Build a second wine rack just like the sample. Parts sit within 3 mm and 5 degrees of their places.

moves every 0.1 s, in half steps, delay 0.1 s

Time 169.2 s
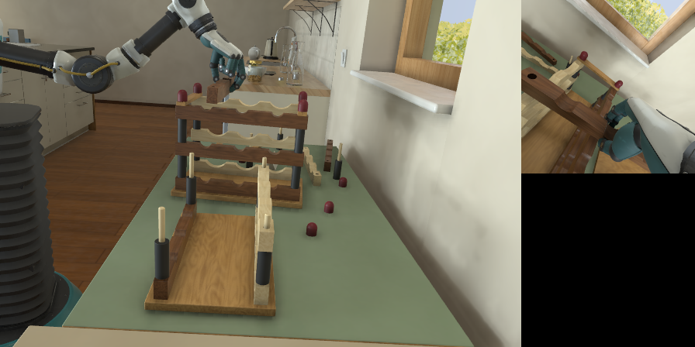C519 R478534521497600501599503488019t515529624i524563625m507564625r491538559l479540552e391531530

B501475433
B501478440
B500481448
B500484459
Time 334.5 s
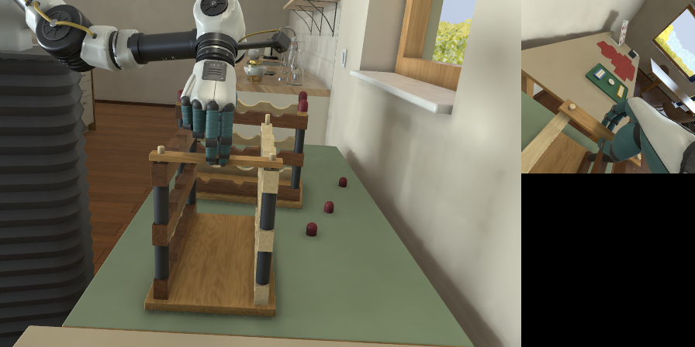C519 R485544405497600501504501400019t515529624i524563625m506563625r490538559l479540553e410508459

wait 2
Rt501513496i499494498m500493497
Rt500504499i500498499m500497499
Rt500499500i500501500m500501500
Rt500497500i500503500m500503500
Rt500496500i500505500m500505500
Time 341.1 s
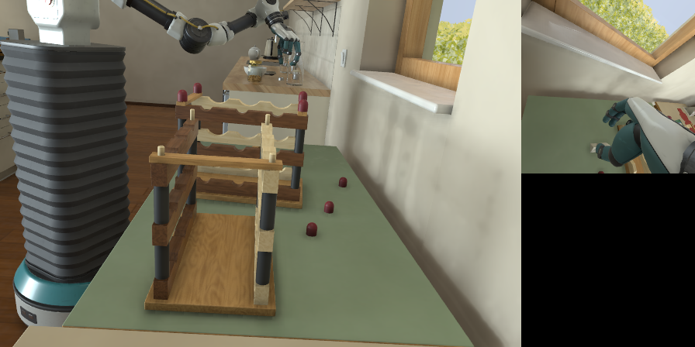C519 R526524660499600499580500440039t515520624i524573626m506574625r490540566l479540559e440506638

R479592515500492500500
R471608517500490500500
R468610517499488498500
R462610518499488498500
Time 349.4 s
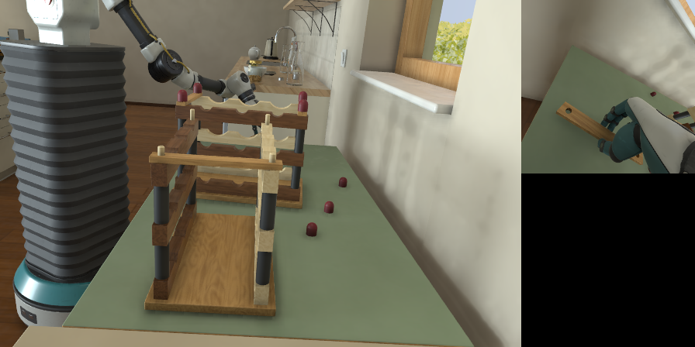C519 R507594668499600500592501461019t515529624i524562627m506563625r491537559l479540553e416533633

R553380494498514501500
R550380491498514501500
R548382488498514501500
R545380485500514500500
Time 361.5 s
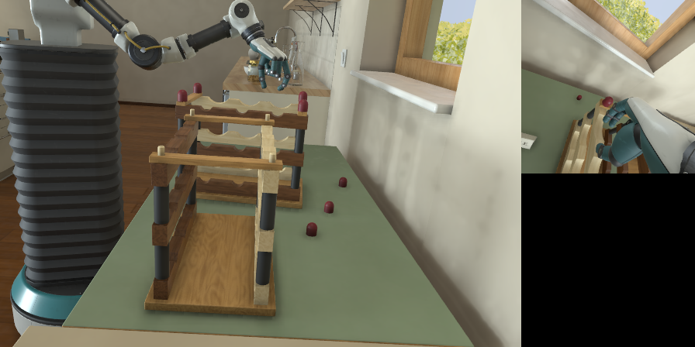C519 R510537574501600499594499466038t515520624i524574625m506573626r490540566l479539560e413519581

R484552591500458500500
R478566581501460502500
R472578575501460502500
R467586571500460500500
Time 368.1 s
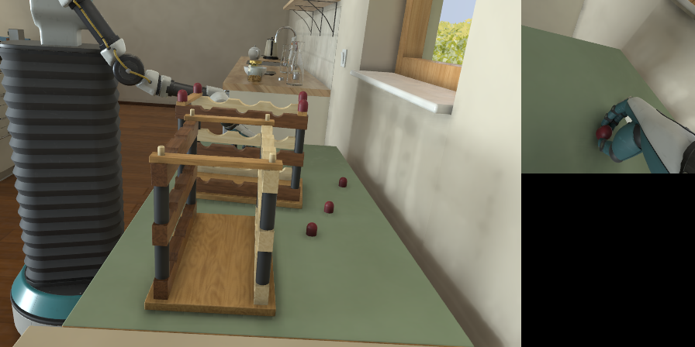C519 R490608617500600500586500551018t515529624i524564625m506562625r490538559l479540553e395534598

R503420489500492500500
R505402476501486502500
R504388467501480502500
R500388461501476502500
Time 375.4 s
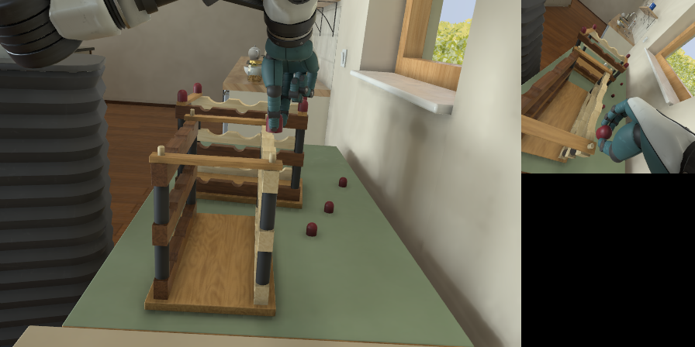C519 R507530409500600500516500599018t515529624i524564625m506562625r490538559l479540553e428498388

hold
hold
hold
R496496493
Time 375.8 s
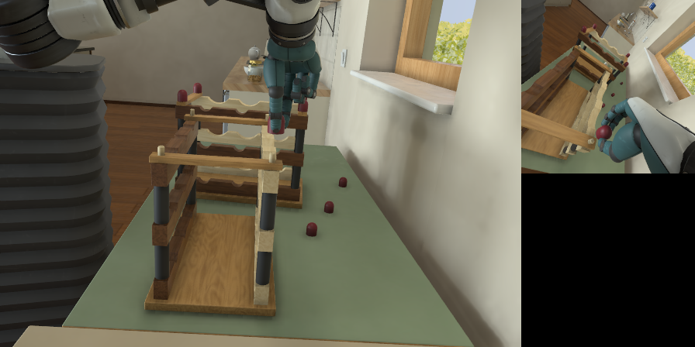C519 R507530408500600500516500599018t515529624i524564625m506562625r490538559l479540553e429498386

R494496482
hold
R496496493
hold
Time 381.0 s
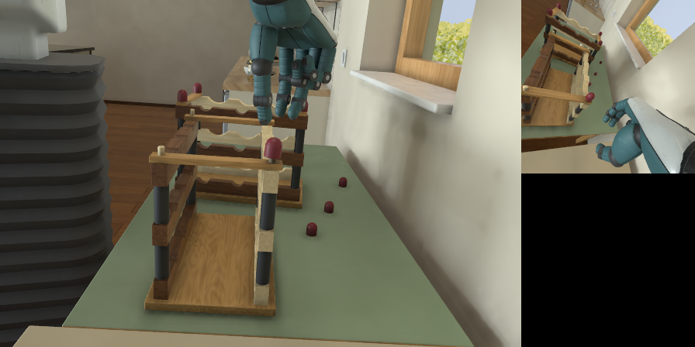C519 R505520373499600501550500586039t515520624i524574625m506573625r490540566l478539560e420477374

B499500503
B498500512
B495500525
B492500539
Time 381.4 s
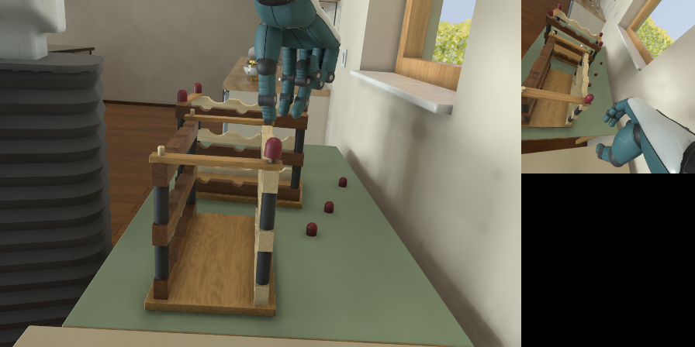C519 R507520376499600501548500588039t515520624i524574625m506573625r490540566l478539560e421477374

B490500551
B488500561
B487500568
B486500573
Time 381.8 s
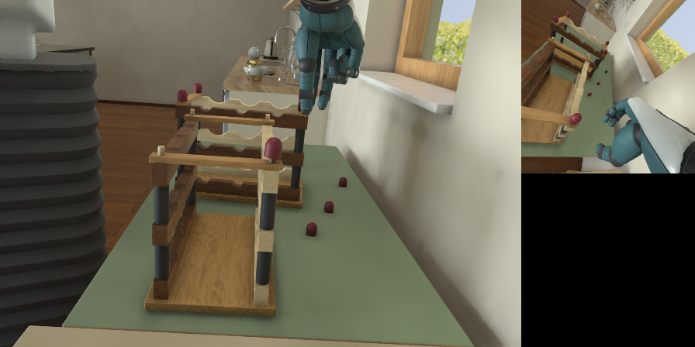C519 R519520397499600500534500594039t515520624i524574625m506573625r490540566l478539560e433477381

B485499577
B485499577
B485500574
B486500569
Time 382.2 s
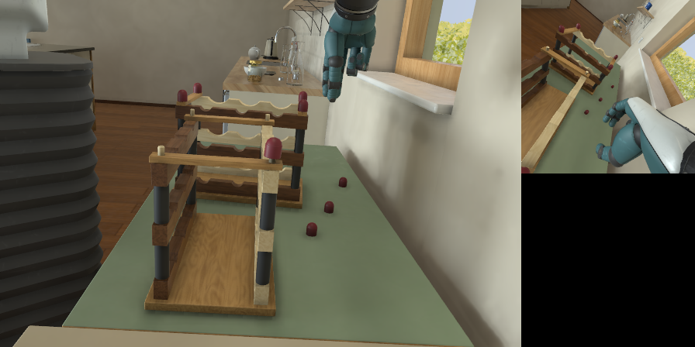C519 R531520431499600500512500599039t515520624i524574625m506573625r490540566l478539560e451477395

B488500561
B490500552
B492500541
B495500528
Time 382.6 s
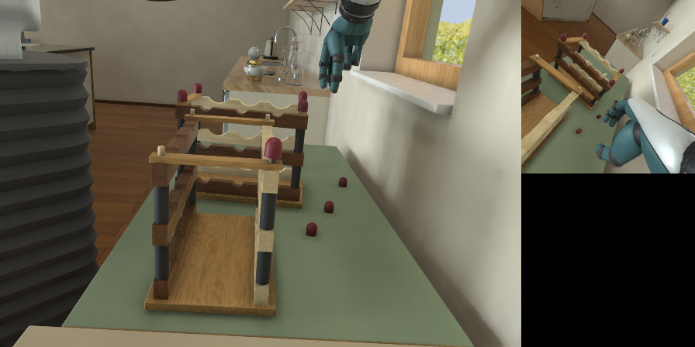C519 R534520458499600500494500600039t515520624i524574625m506573625r490540566l478539560e462477410

B498500514
B499499508
B500497513
B500493526
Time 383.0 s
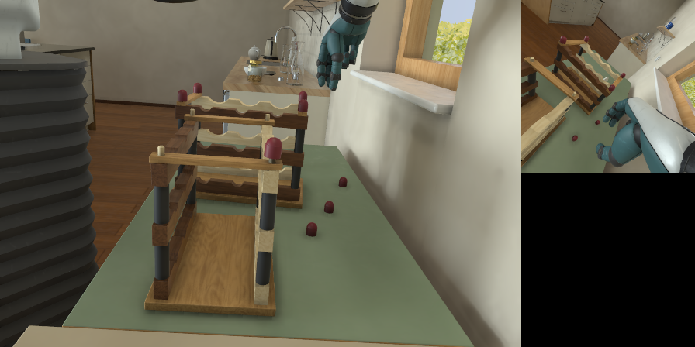C519 R535520465499600500490500599039t515520624i524574625m506573625r490540566l478539560e465477415

B500490539
B500487551
B500485561
B500482569
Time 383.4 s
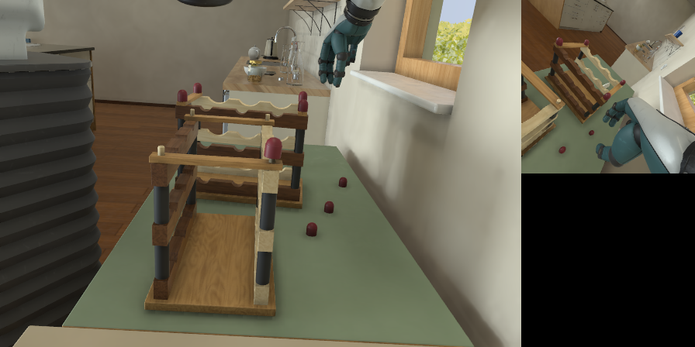C519 R539520484499600500477500597039t515520624i524574625m506573625r490540566l478539560e475477425

B501481574
B501481577
B501481577
B501482573
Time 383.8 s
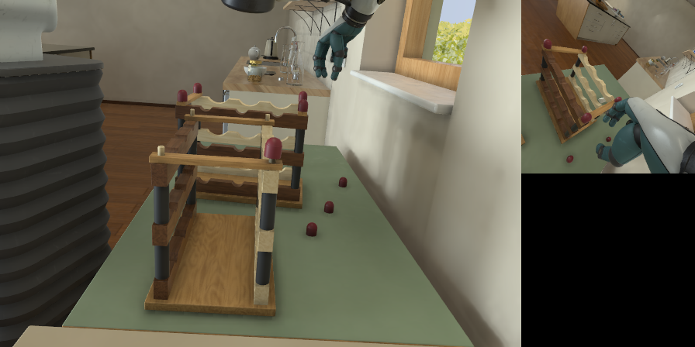C519 R542520520499600500457500590039t515520624i524574625m506573625r490540566l478539560e492477447

B501483569
B500485560
B500487551
B500490539
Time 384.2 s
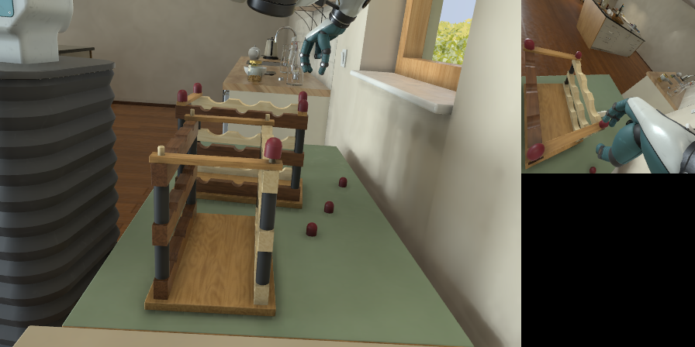C519 R537520551499600499440500580039t515520624i524574625m506573625r490540566l478539560e502477470

B500494527
B500497513
hold
hold
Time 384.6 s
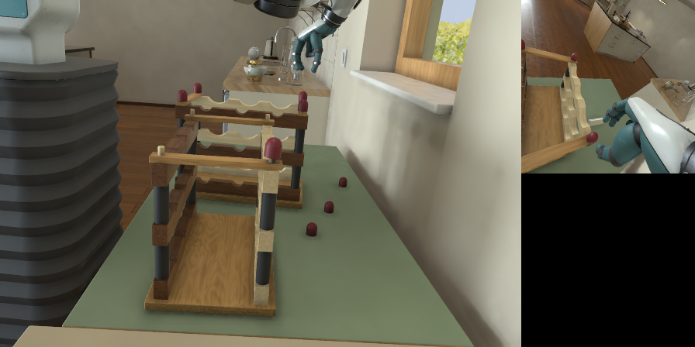C519 R534520562499600499435500576039t515520624i524574625m506573625r490540566l478539560e505477481

hold
hold
hold
hold
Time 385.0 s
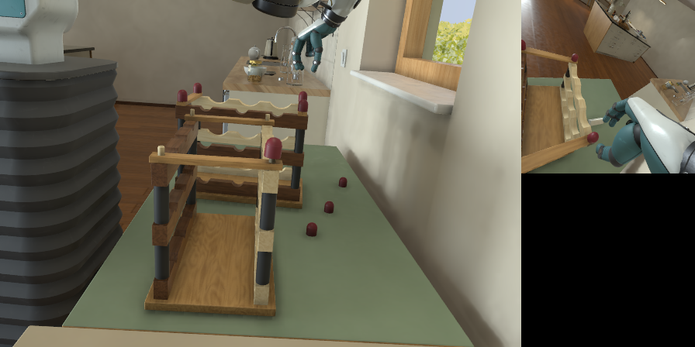C519 R533520561499600500435500576039t515520624i524574625m506573625r490540566l478539560e505477481

hold
hold
R513508490500506500500
R534520482500512500500
R558536472501520497500
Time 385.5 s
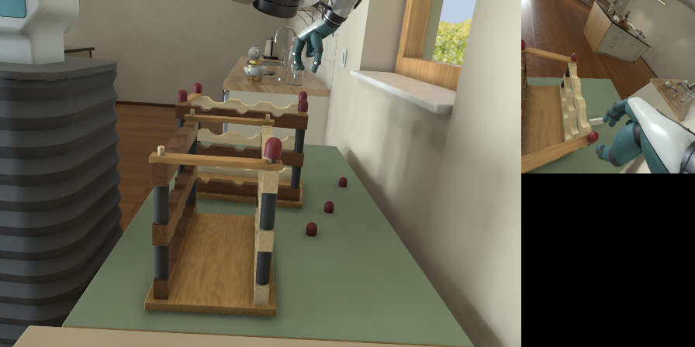C519 R534521561499600500435500576039t515520624i524574625m506573625r490540566l478539560e505477481

R571548467501526497500
R571566463501530497500
R559580463500530500500
R539592460498526501500
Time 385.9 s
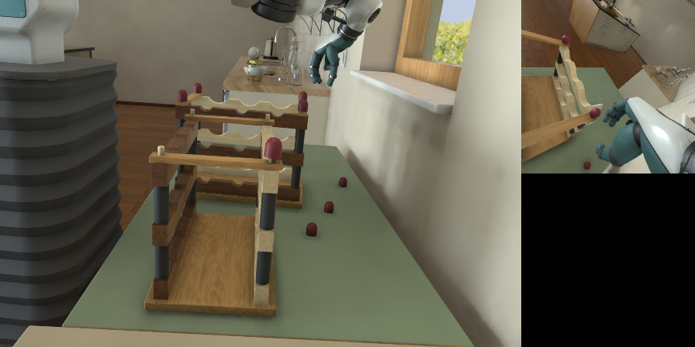C519 R548530555500600500448500586039t515520624i524574625m506573625r490540566l478539560e505480481

R520600460498524501500
R508602455498522501500
R505598450498520501500
R503596442498520501500
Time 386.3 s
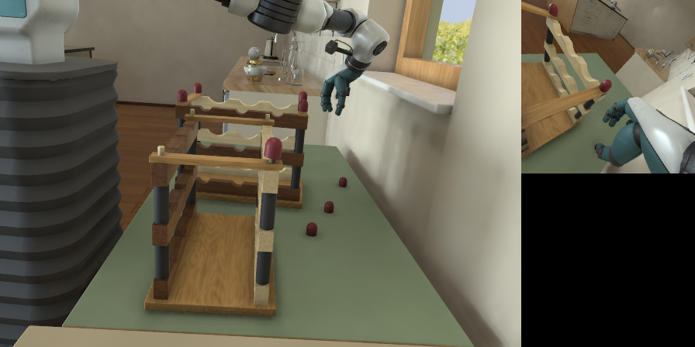C519 R554550548498600499464500593039t515520624i524574625m506573625r490540566l478539560e504485480

R502594436499522503500
R501590432499526503500
R500586430498528501500
R496586430499532498500
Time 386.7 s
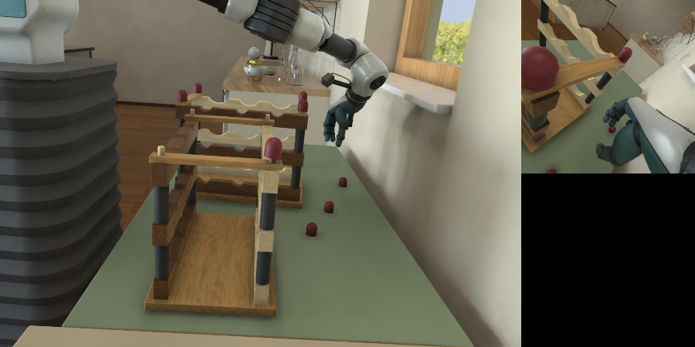C519 R556569536496600499478500598039t515520624i524574625m506573625r490540566l478539560e502490476

R492586432501536497500
R488580437500536496500
R486568445500532496500
R484550458500526496500
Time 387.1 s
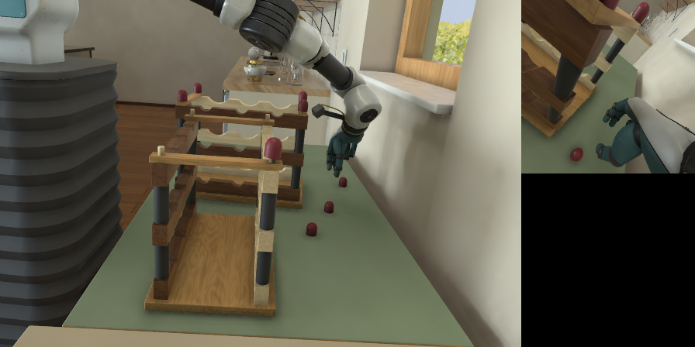C519 R556587523497600500501501600039t515520624i524574625m506573625r490540566l478539560e501494468

R486534469501522495500
R489516481500514496500
R491506489501508497500
hold
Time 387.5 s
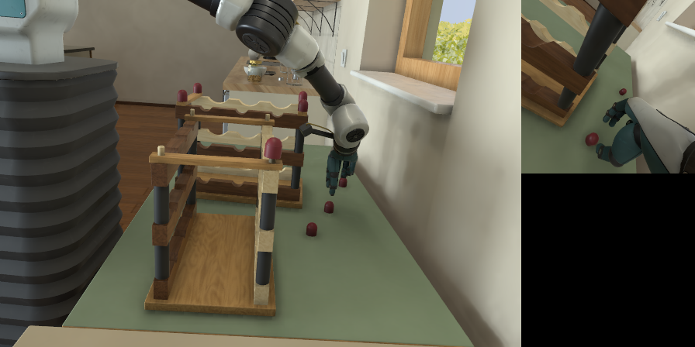C519 R554595516499600500516500599039t515520624i524574625m506573625r490540566l478539560e500494462

hold
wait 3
R497494502
R498492504
hold
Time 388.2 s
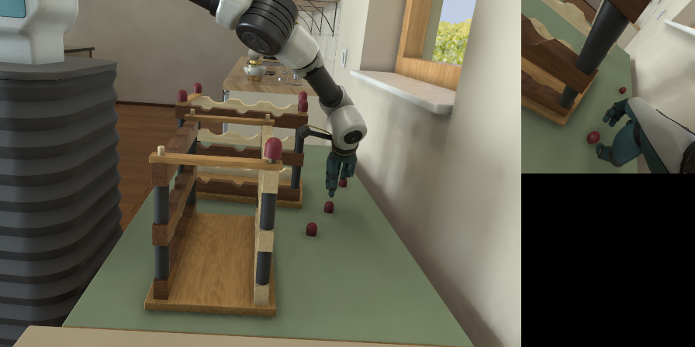C519 R553596516500600500517500599039t515520624i524574625m506573625r490540566l478539560e500494462

hold
hold
R496510500499500498500
R497526499
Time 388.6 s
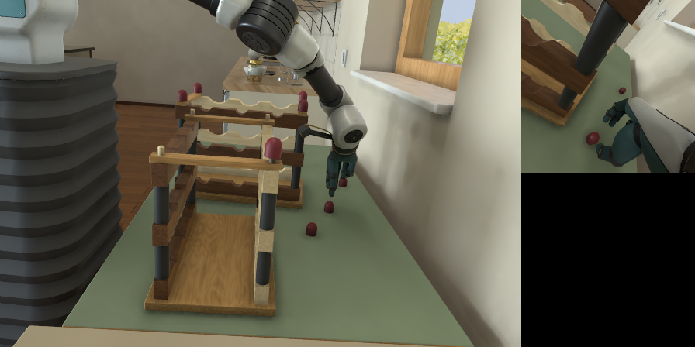C519 R554596516500600500517500599039t515520624i524574625m506573625r490540566l478539560e500494462

R497542499
R497544499497500499500
R494538501
R494526501
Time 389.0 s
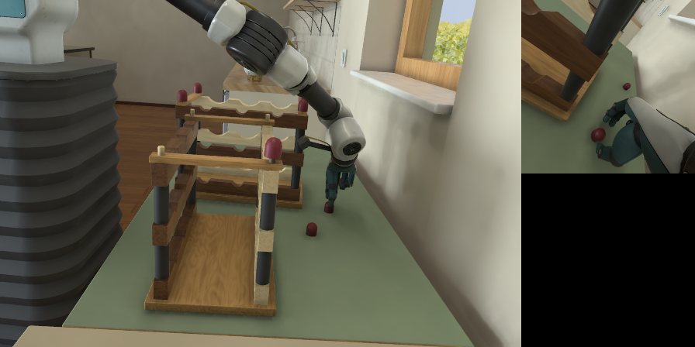C519 R554604516500600499517501599039t515520624i524574625m506573625r490540566l478539560e496504465

R494516501500500500500
R494508501
hold
R496496500
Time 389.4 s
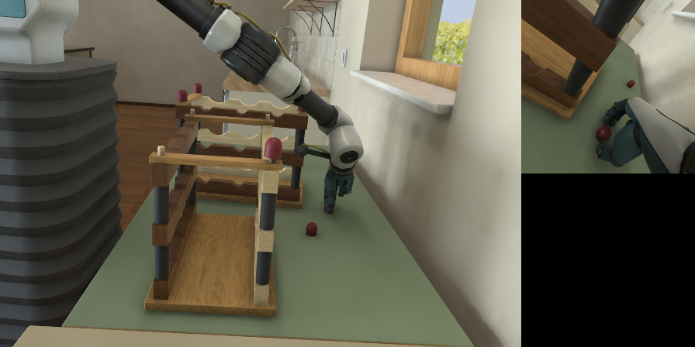C519 R554608516500600499517501599039t515520624i524574625m506573625r490540566l478539560e493509471

hold
hold
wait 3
R493492500
hold
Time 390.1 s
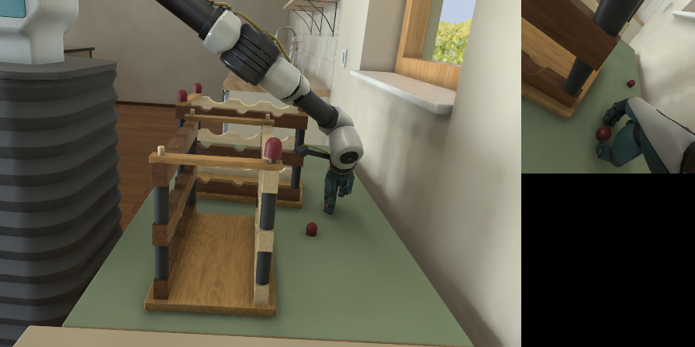C519 R554608516500600499517501599039t515520624i524574625m506573625r490540566l478539560e493510472

hold
hold
Rt500505500i500496500m500496500
hold
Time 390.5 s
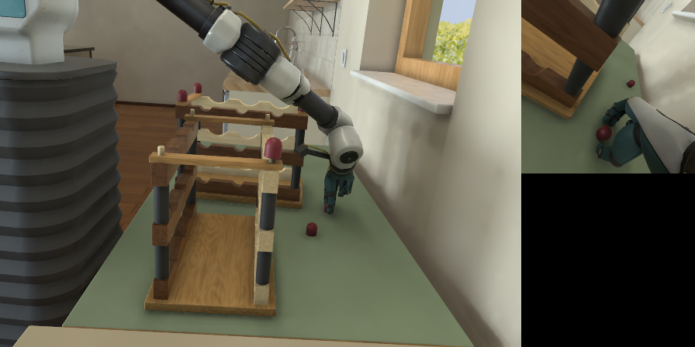C519 R554608516500600499517501599038t515520624i524574625m506573625r490540566l478539560e493509471

Ri500496500m500496500
Rt500504500i500496500m500496500
Ri500496500m500496500
Rt500504500i500496500m500496500
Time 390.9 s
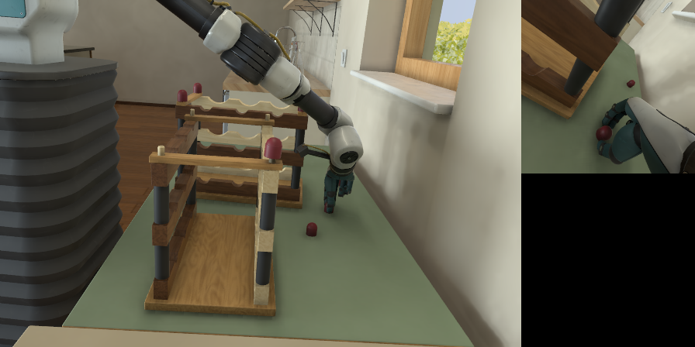C519 R554608516500600499517501599027t515526624i524568625m506568625r490540566l478539560e493509471

Rt500504500i500496500m500496500
Rt500504500i500496500m500496500
Rt500499500i500501500m500496500
Rt500504499i499499500m500499500
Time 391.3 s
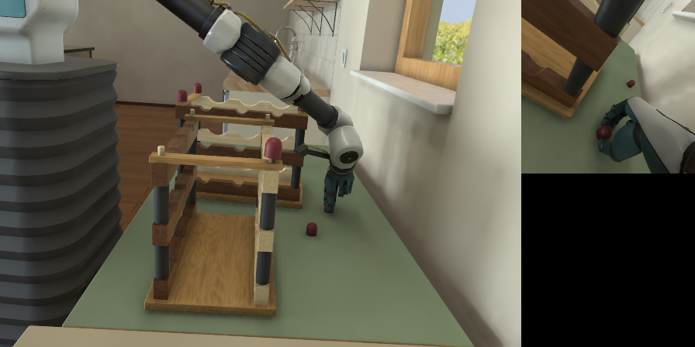C519 R554608516500600499517501599021t515528625i524564625m506564625r490540566l478539560e493509471

Rt501512497i499495499m500497499r500501498l501500498
Rt501515496i499494498m500496498r500500497
Rt501511497m500496498r500500497l501500497
Rt501511497i499494498m500495498r500500497
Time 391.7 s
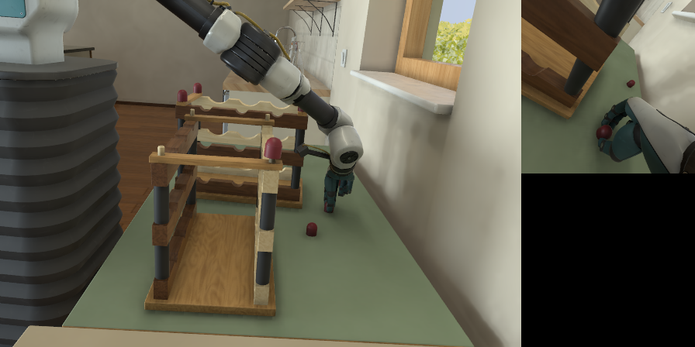C519 R554608516500600499517501599019t515530624i524565625m506564625r490540564l479539558e493509471

Rr500500497l501500497
Rr500500497
Rr500500497l500500498
Rr500500497l500500498
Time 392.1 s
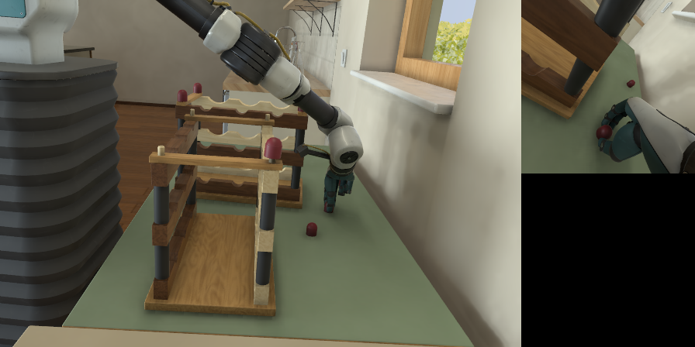C519 R554608516500600499517501599019t515530624i524565625m506563625r491540560l480539555e493509471

Rr500498499
hold
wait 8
R497470502
R500444507499496498500
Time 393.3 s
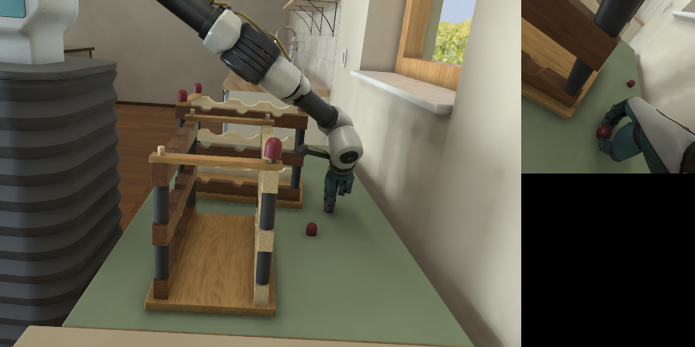C519 R554608516500600499517501599019t515530624i524565625m506563625r491538559l479539553e493509471

R509416523495482499500
R516402539493470500500
R523390551490462499500
R521388555489462497500
